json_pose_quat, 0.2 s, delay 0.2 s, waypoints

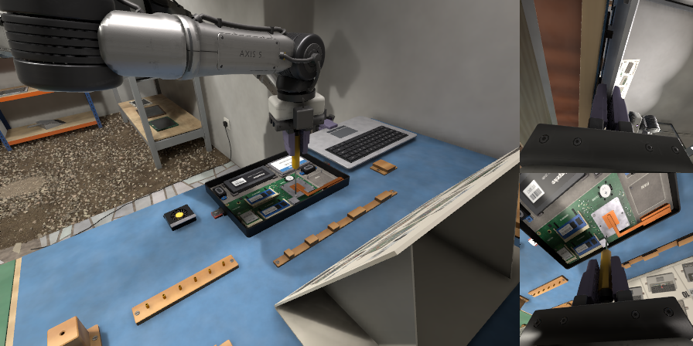R 580 -169 143, 0 0 -100, 88 48 0, 16. L 639 231 12, 75 -66 0, 0 0 100, 5. Base. Camera 659 -672 406, -26 80 -54, 96 26 -7
{"right": {"position": [0.580, -0.169, 0.143], "rotation": [0.000, -0.508, -0.861, 0.000], "gripper": 0.016}, "left": {"position": [0.639, 0.231, 0.012], "rotation": [0.643, 0.644, 0.292, 0.292], "gripper": 0.005}, "base": [0.000, 0.000, 0.000]}

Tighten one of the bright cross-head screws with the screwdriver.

{"right": {"position": [0.580, -0.171, 0.144], "rotation": [0.000, -0.041, -0.999, 0.000], "gripper": 0.000}, "left": {"position": [0.639, 0.231, 0.013], "rotation": [0.644, 0.644, 0.291, 0.294], "gripper": 0.000}}
